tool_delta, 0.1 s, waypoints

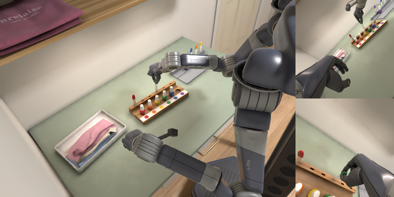R -23 774 914, -5 100 8, -55 -10 83, 0, tips 15 38 124, 17 52 125, 6 45 63, -10 43 56, -22 42 51. L -92 738 474, -4 100 8, 47 9 -88, 21, tips 15 -28 124, 23 -65 125, 6 -65 125, -10 -40 66, -21 -39 59. Base. Camera 895, -6 70 71, 100 8 0

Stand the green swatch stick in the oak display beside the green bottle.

R500499502500500499501t503520492i504480490m500500500r500499500l501500500 L500500500500500500501t500500500i500499500m500498500r500500500l501500499 B500500500
